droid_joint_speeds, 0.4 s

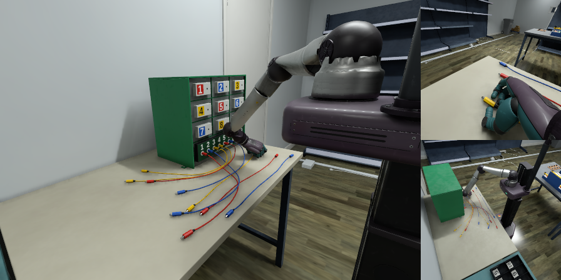R joints 45 94 34 64 84 -79 16, 457 -372 -4, 16 -50 -85, -94 -35 3, 11, tips 18 28 105, 17 65 108, 7 43 74, -10 40 66, -21 39 59. Torso joints 866. Base. Camera -9 576 418, 61 -73 -31, -77 -63 -3

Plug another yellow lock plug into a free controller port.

[0.00, 0.00, 0.00, 0.00, 0.00, 0.00, 0.00, 1.00, 0.003, 0.027, -0.008, 0.004, -0.019, -0.007, 0.000, -0.001, -0.012, 0.000, 0.000, -0.011, -0.001, 0.000, -0.008, 0.000, 0.000, 0.000, 0.000]
